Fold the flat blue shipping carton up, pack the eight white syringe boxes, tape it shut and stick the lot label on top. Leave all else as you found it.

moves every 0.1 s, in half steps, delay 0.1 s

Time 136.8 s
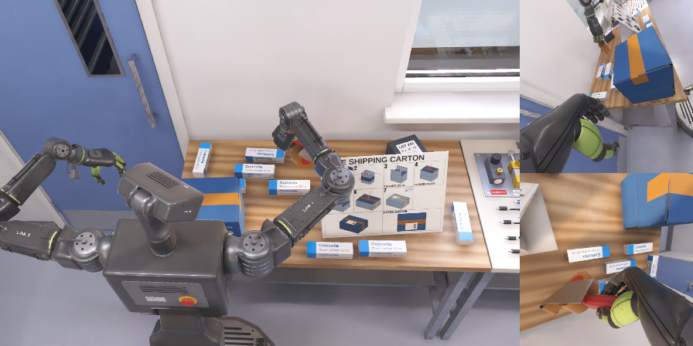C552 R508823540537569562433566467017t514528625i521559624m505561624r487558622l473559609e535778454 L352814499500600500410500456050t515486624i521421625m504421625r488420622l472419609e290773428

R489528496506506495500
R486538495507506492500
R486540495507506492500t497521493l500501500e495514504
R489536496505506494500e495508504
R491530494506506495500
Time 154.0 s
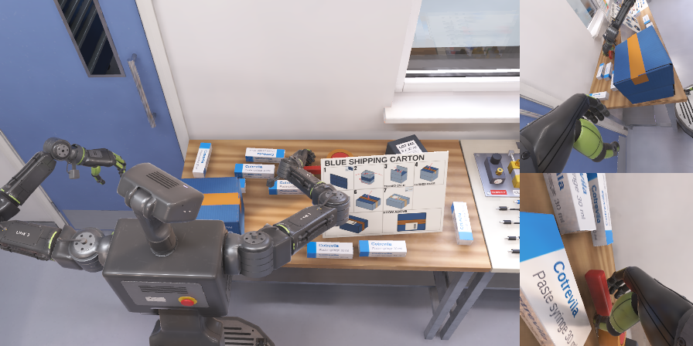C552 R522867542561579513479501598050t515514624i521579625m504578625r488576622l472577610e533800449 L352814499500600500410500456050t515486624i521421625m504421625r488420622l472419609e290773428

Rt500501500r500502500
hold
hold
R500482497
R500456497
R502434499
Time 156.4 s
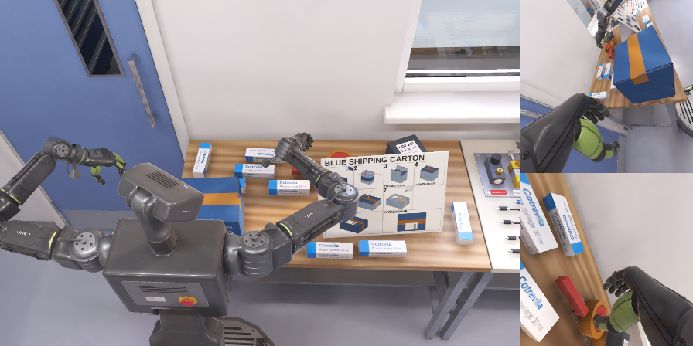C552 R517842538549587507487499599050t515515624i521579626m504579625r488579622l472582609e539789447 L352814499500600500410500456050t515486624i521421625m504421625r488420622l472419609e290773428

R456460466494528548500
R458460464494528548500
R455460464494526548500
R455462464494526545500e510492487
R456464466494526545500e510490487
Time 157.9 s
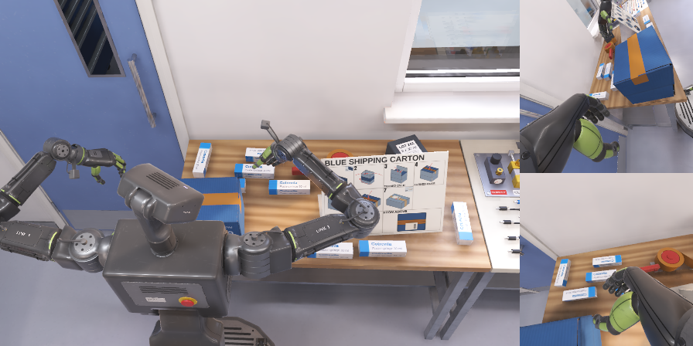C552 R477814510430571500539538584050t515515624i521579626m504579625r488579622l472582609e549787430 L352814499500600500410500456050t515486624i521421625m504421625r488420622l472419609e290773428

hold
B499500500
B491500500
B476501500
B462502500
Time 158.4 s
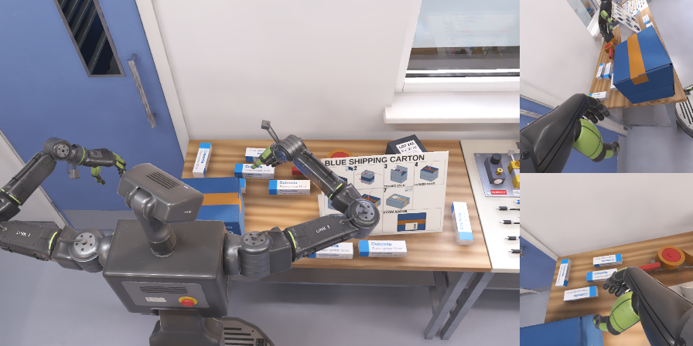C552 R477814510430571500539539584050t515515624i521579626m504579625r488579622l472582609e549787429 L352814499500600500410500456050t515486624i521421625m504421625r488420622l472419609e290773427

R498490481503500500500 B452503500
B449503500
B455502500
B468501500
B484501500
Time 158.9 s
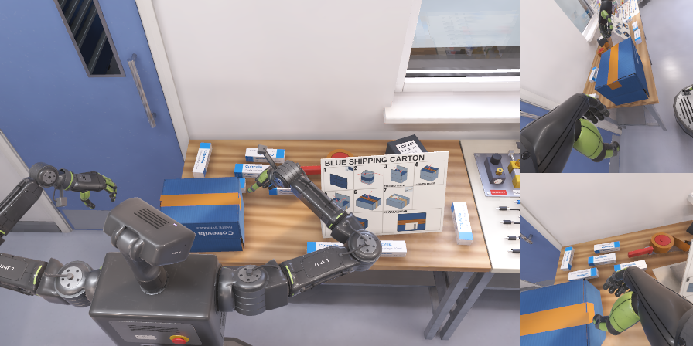C552 R473813483430571501539537584050t515515624i521579626m504579625r488579622l472582609e546787405 L348813472500600501410501456050t515486624i521421625m504421625r488420622l472419609e287774402

hold
hold
hold
hold
R500492487
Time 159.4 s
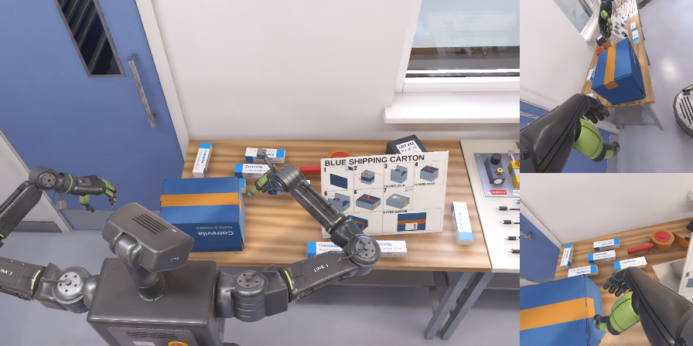C552 R473814483429571500539539584050t515515624i521579626m504579625r488579622l472582609e545787401 L348814472500600500410500456050t515486624i521421625m504421625r488420622l472419609e287773399

hold
hold
hold
hold
hold
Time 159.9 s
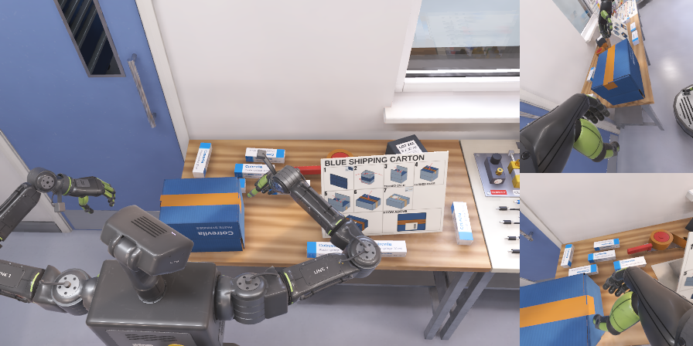C552 R473814481429571500539538584050t515515624i521579626m504579625r488579622l472582609e545787401 L348814470500600500410500456050t515486624i521421625m504421625r488420622l472419609e287773399

hold
hold
Re498500501 Le500512503
hold
Re498502501 Le501514504
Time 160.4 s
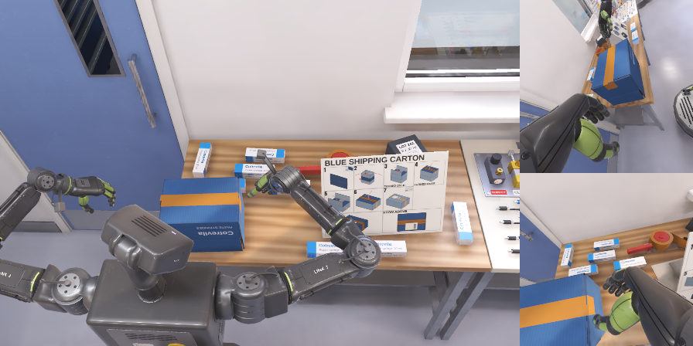C552 R473814481429571500539538584050t515515624i521579626m504579625r488579622l472582609e545787401 L348814470500600501410500456050t515486624i521421625m504421625r488420622l472419609e287774399

hold
Re500500500 Le501514502
hold
Re500502500 Le502516503
hold
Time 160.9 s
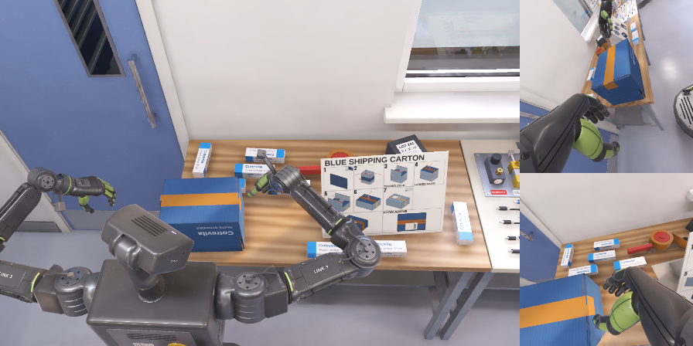C552 R473814481429571500539538584050t515515624i521579626m504579625r488579622l472582609e545787401 L348814470500600500410500456050t515486624i521421625m504421625r488420622l472419609e287777400

L500500497499500498500
hold
hold
R500502497 L515504506491478492500e503510508
R500508500 L527508515484458482500e504518509
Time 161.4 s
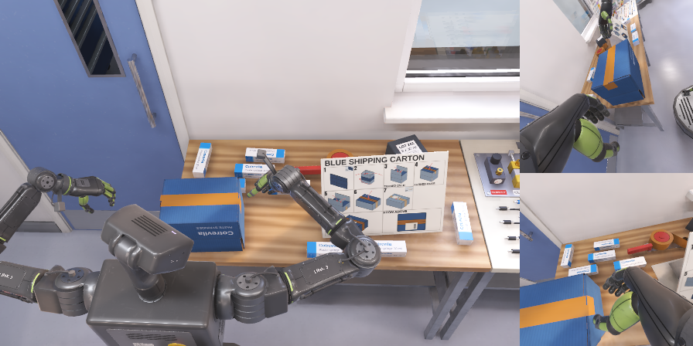C552 R473814481429571500539538584050t515515624i521579626m504579625r488579622l472582609e545787401 L348814470500600500410500456050t515486624i521421625m504421625r488420622l472419609e287779400

R501510502 L532510519480452480500e504514512
R501510502 L532508519480450480500
R500510500 L531508517480450480500
R499510498 L531510514480452480500
R500510500 L531510514481450479500
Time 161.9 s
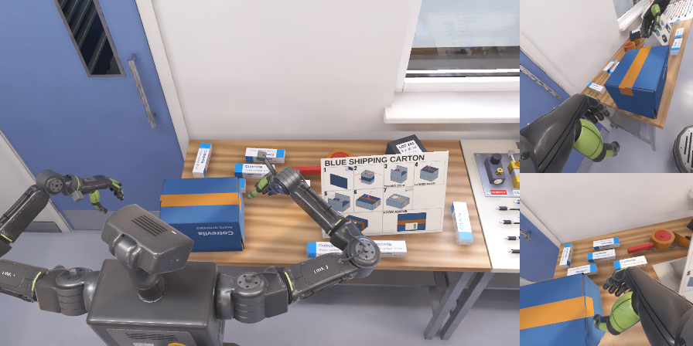C552 R473817482429571500539538584050t515515624i521579626m504579625r488579622l472582609e545788401 L356817475521597486437502422050t515486624i521421625m504421625r488420622l472419609e288782402

R500510500 L532510516481450479500
R500510500 L531510517480450480500
R500510500 L531510514479450479500
R500510500 L531512514479450479500
R500510500 L530512513480452480500
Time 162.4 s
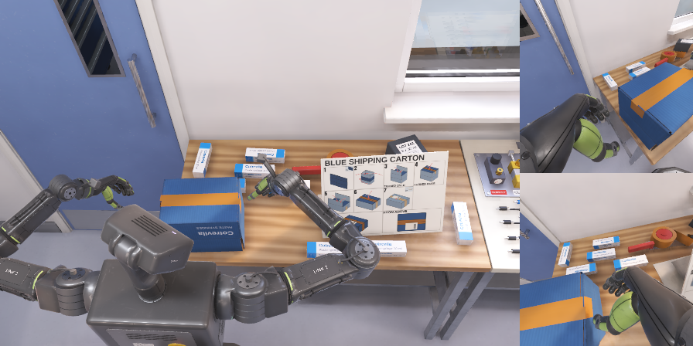C552 R473820483429571500539538584050t515515624i521579626m504579625r488579622l472582609e545789401 L366820479546587484479493402050t515486624i521421625m504421625r488420622l472419609e289785405

R500510500 L530510513480450480500
R500508500 L530510513480450480500
R500508500 L532510513480450480500
R500512500499500506500 L530514513477452477500
R500530500489504531500 L519530508471466459500
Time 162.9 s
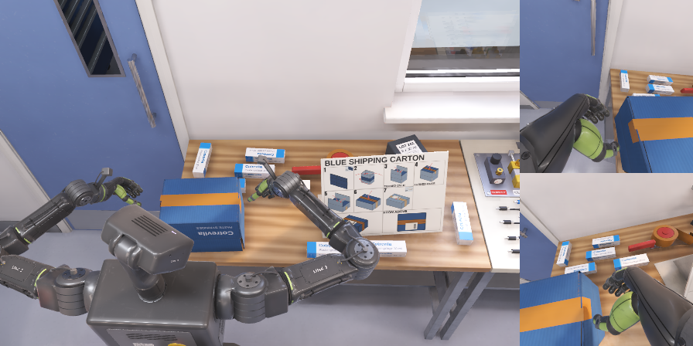C552 R473823483429571500539538584050t515515624i521579626m504579625r488579622l472582609e544791401 L375823484566575495522474406050t515486624i521421625m504421625r488420622l472419609e292790411

R502548499477510555500 L505548504464480439500
R503554500474514568500 L497556500461486432500e493516475
R501554502472516569500 L496554501462486431500
R500554500471516567500 L497554502462486433500
R497550500467516563500 L500552503458486439500
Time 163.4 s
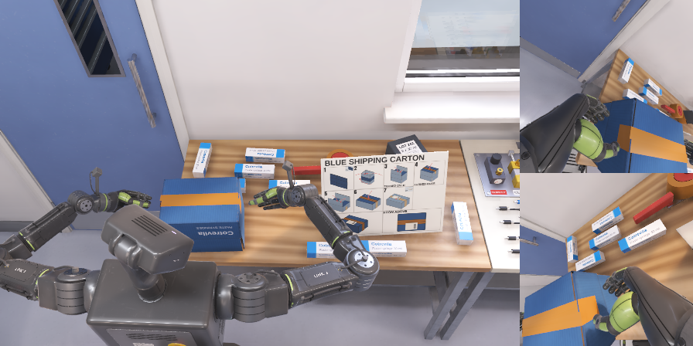C552 R472834484405530497519568571050t515515624i521579626m504579625r488579622l472582609e544799396 L378834485595530494516434427050t515486624i521421625m504421625r488420622l472418609e293796408

R496532501449512539500 L502532503444488462500
R494512502431504515500 L507512502429496489500
R491500504422502504500 L510502503423500501500
R488502501420500501500e474480568 L511504502420500503500
R487502500422500499500 L513504500421502502500
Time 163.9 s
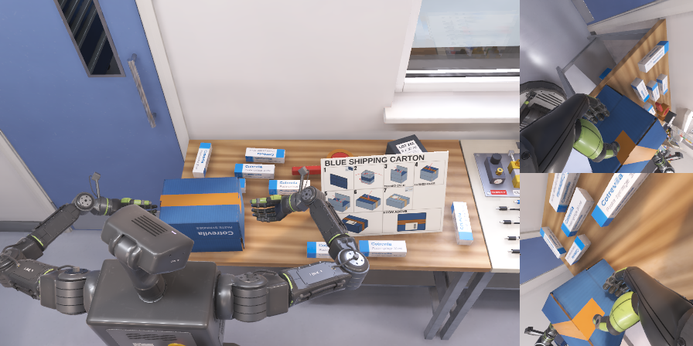C552 R470841485400499503500597524050t515515624i521579626m504579625r488579622l472582609e538805403 L380840487600499498499403476050t515486624i521421625m504421625r488420622l472418609e298803414

R487502500426498499500 L514502499427502503500
R492502499454498500500 L510500497457502503500
R496498498 L503498498486500501500
hold
hold
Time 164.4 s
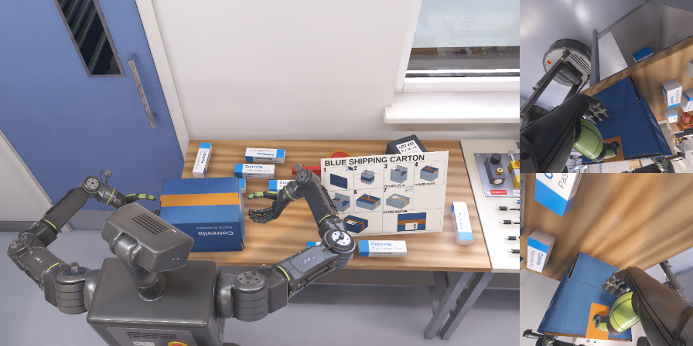C552 R468842486400500502500596474050t515515624i521579626m504579625r488579622l472582609e532803416 L382842488600500498500403526050t515486624i521421625m504421625r488420622l472418609e305803425

hold
R500498500500500500500
R490498497 L506498498
R474498495 L515498493
R465498494 L521498491
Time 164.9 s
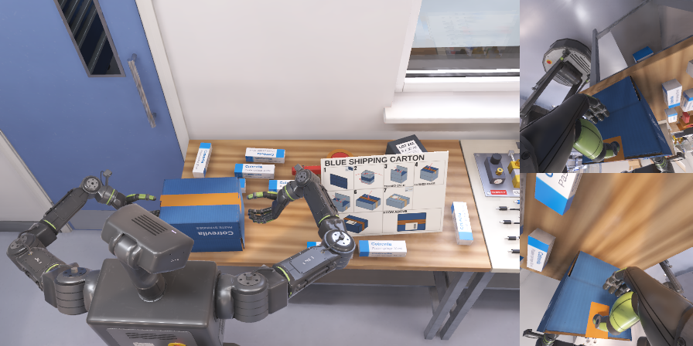C552 R467842486400500502500597474050t515515624i521579626m504579625r488579622l472582609e532803416 L383841487600500498500403526050t515486624i521421625m504421625r488420622l472418609e305804425

R469498496 L521498494
R480498497 L516498498
R489498498 L512498499
R493494498 L508494497
R492490499 L509488496
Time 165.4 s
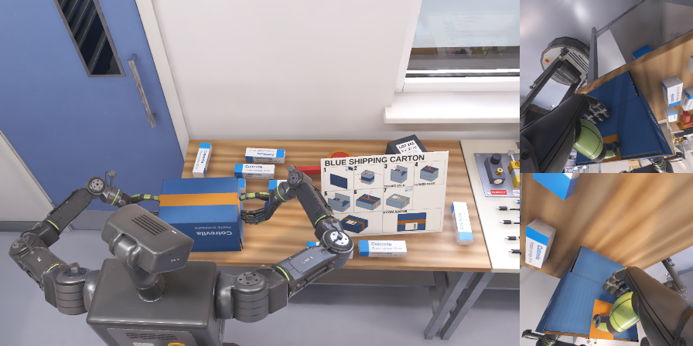C552 R461842485400501502500597474050t515514624i521579626m504579625r488579622l472582609e531804417 L387842487600500499500403526050t515486624i521421625m504421625r488420622l472418609e306804425

R490482497504500502500m500501501 L509480496503502500500
R491474494510500500500t499499500i500500499 L511474494510502500500
R491470492518500501500 L512470493519502498500
R493468490528500501500 L513470490526502498500
R492470489533500500500 L512472489532502499500e482484486
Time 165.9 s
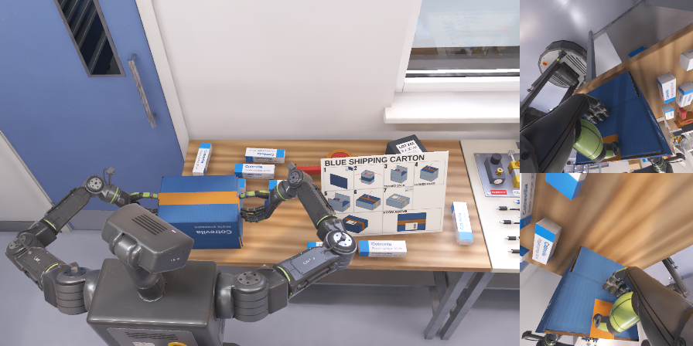C552 R461838485400501503500598481049t515515624i521579625m504579625r488579622l472582609e533802414 L387837486600500498501402519050t515486624i521421625m504420625r488420622l472418609e304803424

R493472488534500499500i500500501 L513474490534502499500e483488485
R493476488536500501500t500498501 L513476490534502499500t501500500
R493480490536500501500 L513480490534504499500
R493484490533500500500 L512486489534504499500
R493486488534500499500t499497500e515494473 L512488489534502499500
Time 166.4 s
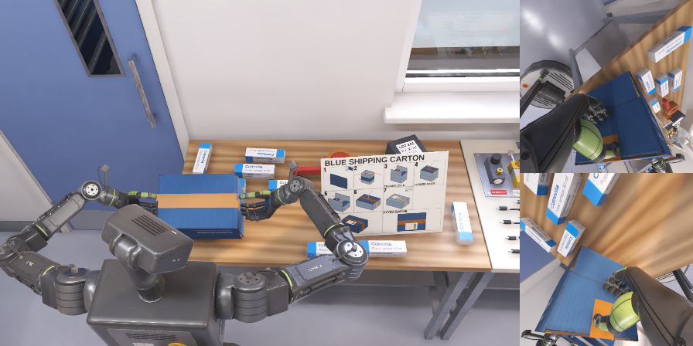C552 R462832482400500504501599512049t515515625i521579626m504579625r488579622l472582609e539801405 L388832485600500497500401488050t515486624i521421625m504420625r488420622l472418609e299800418

R492490486534500499500e515494473 L512490489533502497500i500500501
R492494486534500499500 L512496489533502497500
R493498488534500499500 L512498489534502499500
R492498486534500499500 L512500489534502499500
R492502486536500501500i500500499 L512504489534502499500t500500501
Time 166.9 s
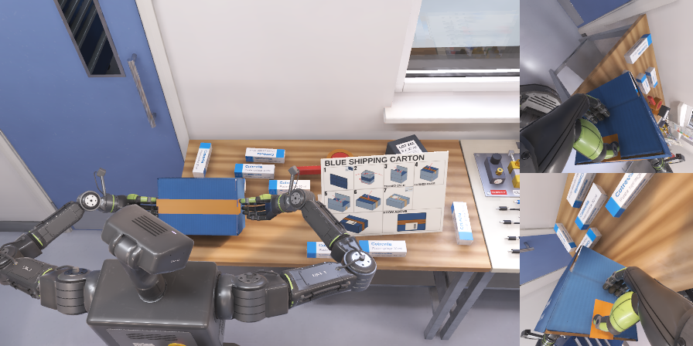C552 R463831480400501505503591542050t515514624i521579626m504579625r488579622l472582609e543800397 L388830483600500496499409458050t515486624i521421626m504420625r488420622l472418609e296800412

R492508486536500501500 L512508489533502497500
R492512486534500499500 L512514489533502497500
R492512486534500499500t500497500 L510516487534502499500t501499500i500499499
R492514486534498499500i500500501 L512518486534502499500
R492518486534498499500t501497500 L512520489534500499500t500498500i500498499
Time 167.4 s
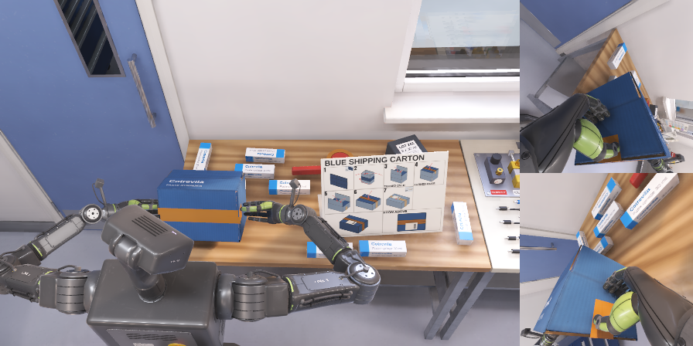C552 R464834477400501506505572569050t514514624i521579625m504580625r488579622l472582609e545804389 L389834481600500495496427431051t515487625i521421626m504420625r488420622l472418609e295804407

R491522484536500501500 L512524489534500499500t500497500i500499500
R489524483534500502500 L510528487533500497500t500496500
R488528484533498500500 L510532487533500497500
R488532484534498499500t500504500i500498500 L509534488534500499500t500495500i500501500
R488532484534498499500t500511499i500495499m500497499 L510536490534500499500
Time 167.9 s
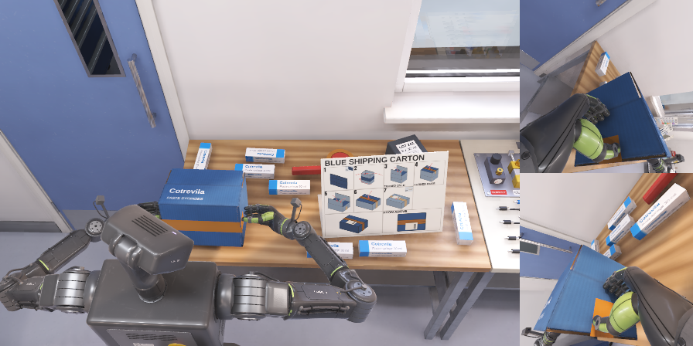C552 R465841475400501508507548588053t515512624i521581626m504581625r488579622l472582609e541815381 L390841479600500493494452412053t515488625i521420625m504421625r488420622l472418609e299817399

R491532484533498500500t501517498i500491499m500495499 L510538490532500499500t499494500e548566464
R490530487523498500500t501516498i500490499m500494499 L510532490522498499500
R491526492t501506499i500495500m500498500 L510526493512498499500
R495516496t501498500i500501500 L505518494t500497499m501501501
R502510496503500500500t499494501i500504500m500502500 L499508496t500498499m501502501
